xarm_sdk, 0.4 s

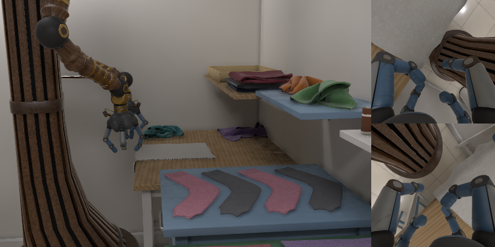R 240 -128 801, 8 15 -99, 98 -17 5, 72, tips 0 -45 178, 34 0 132, 0 47 179, -34 0 133. L 287 113 801, 0 -23 -97, -34 -91 22, 72, tips 0 44 178, 34 0 132, 0 -47 179, -34 0 132. Camera 46 -1943 1282, 25 95 -20, 97 -26 -1
right.set_servo_cartesian([240.0, -128.4, 800.8, 177.1, -9.3, 80.8])
right.set_gripper_position(313)
right.move_thumb(0.0, -44.5, 177.6)
right.move_index(34.0, 0.2, 132.2)
right.move_middle(-0.1, 47.0, 178.8)
right.move_ring(-34.0, -0.2, 132.7)
left.set_servo_cartesian([286.8, 112.7, 801.3, 167.3, -4.8, -19.6])
left.set_gripper_position(312)
left.move_thumb(0.0, 44.3, 177.8)
left.move_index(34.3, -0.4, 132.0)
left.move_middle(0.3, -47.1, 179.1)
left.move_ring(-33.8, 0.2, 132.2)

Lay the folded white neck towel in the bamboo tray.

right.set_servo_cartesian([244.1, -130.2, 819.9, 177.2, -8.6, 80.8])
right.set_gripper_position(319)
right.move_thumb(0.0, -46.1, 178.1)
right.move_index(34.4, 0.2, 132.2)
right.move_middle(-0.1, 46.8, 178.9)
right.move_ring(-34.4, -0.2, 132.8)
left.set_servo_cartesian([291.5, 114.4, 820.4, 169.7, -6.0, -31.9])
left.set_gripper_position(313)
left.move_thumb(0.0, 44.2, 177.8)
left.move_index(34.0, -0.4, 132.4)
left.move_middle(0.3, -46.8, 178.8)
left.move_ring(-33.5, 0.4, 133.0)
